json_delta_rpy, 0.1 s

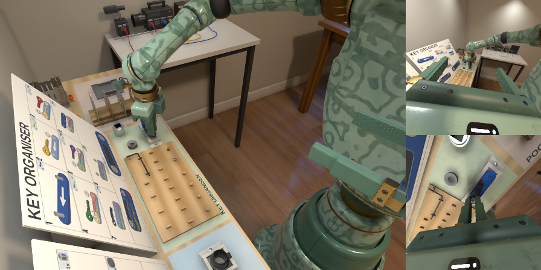R 451 -445 47, 0 -1 -100, -67 -74 1, 10. L 341 17 354, 21 -97 -7, -97 -21 -12, 110. Base. Camera 613 134 577, -37 -63 -69, -87 50 1

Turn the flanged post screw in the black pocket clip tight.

{"right": {"position": {"x": 0.1, "y": 0.2, "z": -0.6}, "rotation": {"roll": 0.0, "pitch": 0.0, "yaw": -1.5}, "grip": 0.18}}
